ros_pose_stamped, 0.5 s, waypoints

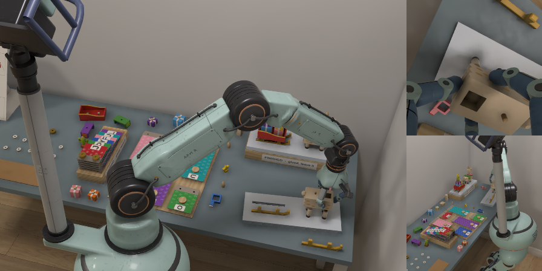R 266 -533 97, -3 1 -100, -5 100 1, 42, tips 0 -24 143, 29 12 145, -29 12 145. Base. Camera -800 -402 1354, 69 18 -70, 25 -97 -1
pose: {position: {x: 0.2660, y: -0.5334, z: 0.0973}, orientation: {x: 0.024, y: -1.000, z: -0.004, w: 0.016}}
gripper: {position: 0.0418}
thumb: {thumb_x: 0.0000, thumb_y: -0.0240, thumb_z: 0.1430}
index: {index_x: 0.0288, index_y: 0.0118, index_z: 0.1448}
middle: {middle_x: -0.0291, middle_y: 0.0123, middle_z: 0.1451}
base: {forward: 0.0000, left: 0.0000, turn_left: 0.000}

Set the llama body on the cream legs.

pose: {position: {x: 0.2642, y: -0.5373, z: 0.0928}, orientation: {x: 0.048, y: -0.999, z: 0.001, w: 0.019}}
gripper: {position: 0.0278}
thumb: {thumb_x: 0.0000, thumb_y: -0.0143, thumb_z: 0.1393}
index: {index_x: 0.0028, index_y: 0.0029, index_z: 0.1337}
middle: {middle_x: -0.0031, middle_y: 0.0043, middle_z: 0.1341}
base: {forward: 0.0000, left: 0.0002, turn_left: 0.000}
